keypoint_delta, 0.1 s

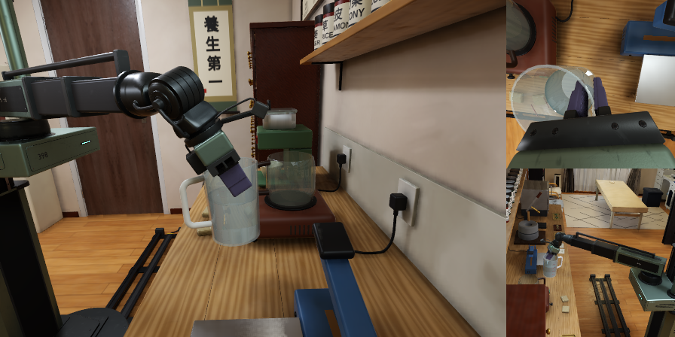R -32 159 458, 48 87 12, 24 0 -97, 13. Camera 379, -1 28 96, 100 3 0

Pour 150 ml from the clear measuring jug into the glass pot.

R502472500499501488492502513
